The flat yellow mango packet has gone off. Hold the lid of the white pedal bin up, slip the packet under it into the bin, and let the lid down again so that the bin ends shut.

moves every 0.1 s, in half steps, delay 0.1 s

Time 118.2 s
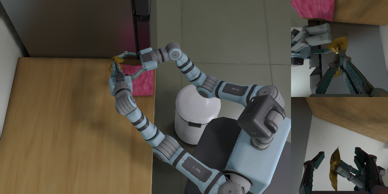C562 R463865475405510472530527408085e557901471 L459853469477536590403491478002e509871389

R461502483501498492475
R466506487502500499500
R473504490500500500460
R484502494500502500460
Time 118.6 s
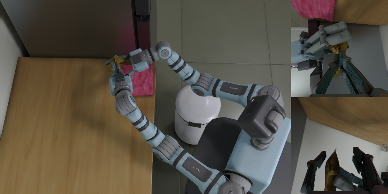C562 R454866471408521468536525410068e550890468 L459853469477536590403491478002e509871389

R493500497500502500460
R500498500500500500461
R502498499
R502500499
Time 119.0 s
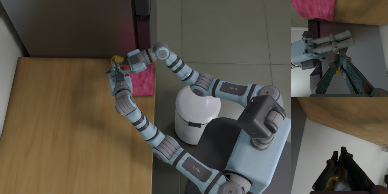C562 R452866471407521469536524410003e549889468 L459853469477536590403491478002e509871389

hold
hold
hold
hold
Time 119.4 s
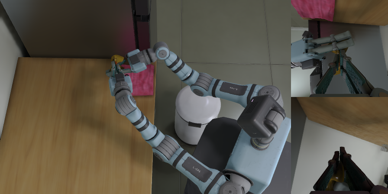C562 R452866471408521468536524410001e549889468 L459853469477536590403492479002e509871389

hold
hold
hold
hold
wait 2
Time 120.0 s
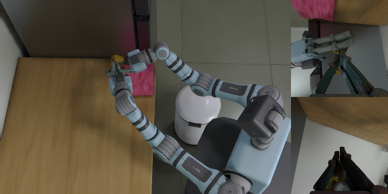C562 R452866471407521468536524410001e549889468 L459853469477536590403492478002e509871389

hold
hold
hold
hold
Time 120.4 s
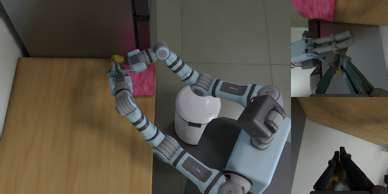C562 R452866471407521469536524410001e549889468 L459853469477536590403492478002e509871389

hold
hold
hold
hold
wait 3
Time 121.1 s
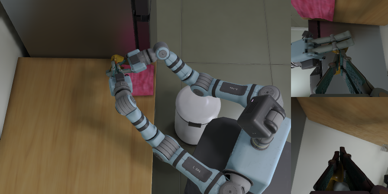C562 R452866471407521468536524410001e549889468 L459853469477536590403492478002e509871389

hold
hold
hold
hold
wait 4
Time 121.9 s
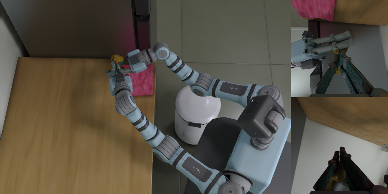C562 R452866471407521468536524410001e549889468 L459853469477536590403492478002e509871389

hold
hold
hold
hold
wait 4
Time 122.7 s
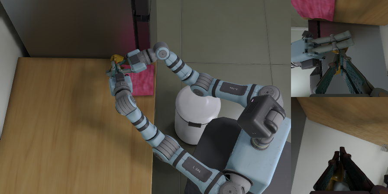C562 R452866471407521468536524410001e549889467 L459853469477536590403492478002e509871389

hold
hold
hold
hold
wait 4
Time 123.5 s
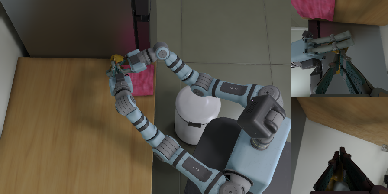C562 R452866471407521468536524410001e549889468 L459853469477536590403492478002e509871389

hold
hold
hold
hold
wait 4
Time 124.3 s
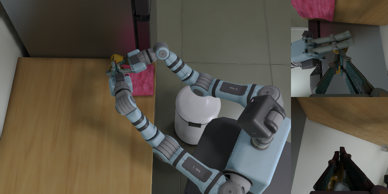C562 R452866471407521469536524410001e549889467 L459853469477536590403492478002e509871389

hold
hold
hold
hold
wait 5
